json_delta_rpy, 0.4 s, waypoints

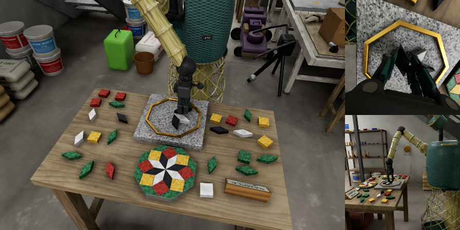R 605 -169 87, -1 -1 -100, 97 -26 -1, 34. Base. Camera 1458 -282 852, -72 5 -69, 6 100 1

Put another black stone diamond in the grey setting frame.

{"arm": {"position": {"x": 1.9, "y": -0.8, "z": -11.3}, "rotation": {"roll": 0.0, "pitch": -0.5, "yaw": 0.0}, "grip": 0.22}, "base": {"forward": -0.1, "left": 0.0, "turn_left": 0.0}}
